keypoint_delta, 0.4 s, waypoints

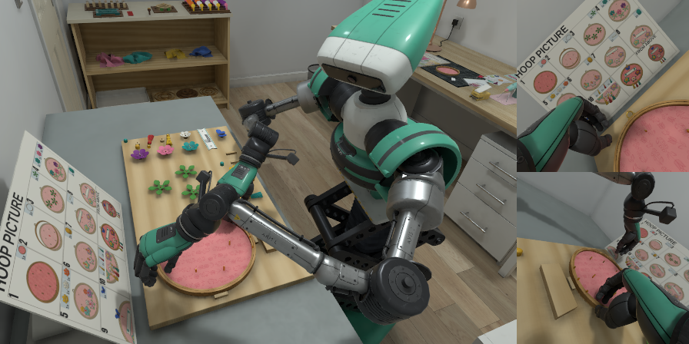R -21 639 632, -10 97 -21, -52 -23 -82, 8, tips 14 36 124, 22 59 125, 5 59 125, -10 42 57, -22 41 51. L -165 603 441, -8 100 -1, 98 8 18, 12, tips 15 -33 125, 21 -60 125, 4 -60 126, -12 -61 122, -28 -63 109. Base. Camera 1504, 4 61 79, 100 -6 0

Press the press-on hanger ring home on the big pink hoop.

R499497498504501508498499498t501496501i500502500m500502500r500498508l501498507 L500500500504500501495499499t500500500i500500500m500500500r500500500l500500500 B500501500
